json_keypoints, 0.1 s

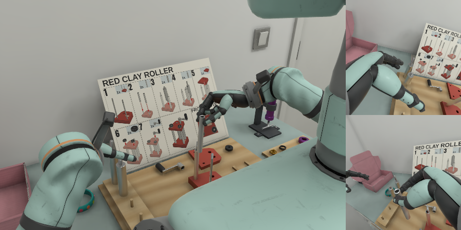R 410 -139 263, -15 85 -51, 98 17 0, 2, tips 13 28 104, 14 48 105, 6 38 53. L 423 78 237, 24 -80 -56, -90 -39 18, 81, tips 13 10 103, 18 -89 104, 3 -89 105. Base. Camera -91 240 614, 76 -45 -48, -51 -86 0
{"right": {"points": [427.2, -240.8, 324.3, 398.9, -141.1, 262.9, 420.3, -137.3, 263.0], "thumb": [12.5, 28.5, 104.4], "index": [13.6, 48.0, 105.2], "middle": [5.6, 37.7, 53.2]}, "left": {"points": [394.8, 173.4, 303.4, 377.8, 57.9, 245.9, 468.3, 97.6, 227.4], "thumb": [12.7, 10.3, 103.3], "index": [17.8, -89.0, 104.3], "middle": [3.4, -89.5, 105.3]}, "base": [0.0, 0.0, 0.000]}

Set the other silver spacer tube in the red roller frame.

{"right": {"points": [429.2, -271.4, 321.7, 397.4, -172.8, 260.4, 416.9, -168.5, 260.4], "thumb": [13.7, 39.9, 100.5], "index": [15.4, 36.9, 101.2], "middle": [5.5, 37.7, 53.1]}, "left": {"points": [394.9, 173.2, 303.5, 378.0, 57.8, 245.9, 468.5, 97.5, 227.4]}}
